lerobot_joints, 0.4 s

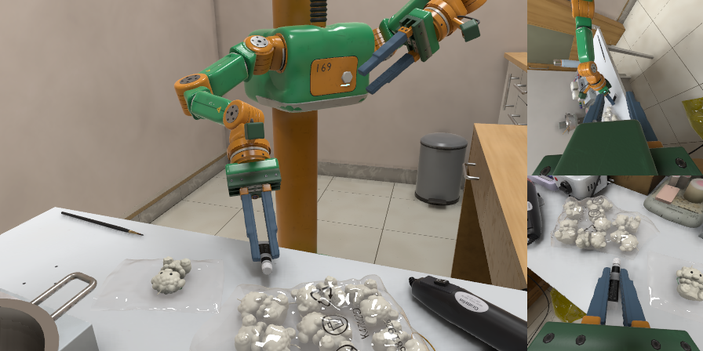R joints 56 62 -59 81 45 -47 -135, 543 -370 736, 72 -17 -67, -27 -96 -5, 15. L joints 129 10 -133 69 -165 -58 -155, 398 -95 935, -10 -81 -57, -22 58 -79, 35. Torso joints 607. Camera 986 -540 1039, -87 34 -37, 38 92 -5
{"right_j1.pos": 55.7, "right_j2.pos": 61.5, "right_j3.pos": -59.4, "right_j4.pos": 81.3, "right_j5.pos": 45.1, "right_j6.pos": -47.0, "right_j7.pos": -135.1, "right_grip.pos": 19, "left_j1.pos": 129.2, "left_j2.pos": 10.2, "left_j3.pos": -133.5, "left_j4.pos": 68.9, "left_j5.pos": -165.0, "left_j6.pos": -57.9, "left_j7.pos": -155.1, "left_grip.pos": 44, "t1.pos": 606.8}

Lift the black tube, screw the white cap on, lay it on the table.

{"right_j1.pos": 53.6, "right_j2.pos": 60.3, "right_j3.pos": -60.0, "right_j4.pos": 79.0, "right_j5.pos": 43.4, "right_j6.pos": -43.9, "right_j7.pos": -134.2, "right_grip.pos": 15, "left_j1.pos": 129.2, "left_j2.pos": 10.3, "left_j3.pos": -133.5, "left_j4.pos": 69.1, "left_j5.pos": -165.0, "left_j6.pos": -57.7, "left_j7.pos": -155.1, "left_grip.pos": 44, "t1.pos": 606.8}
